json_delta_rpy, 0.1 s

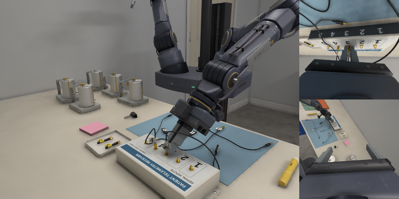R 388 -204 471, 68 43 -59, 71 -58 40, 110. L 697 275 59, 61 -28 -74, 41 91 0, 8. Camera 1085 553 346, -72 -62 -32, -65 76 -4

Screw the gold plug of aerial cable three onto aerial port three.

{"left": {"grip": 0.00}}
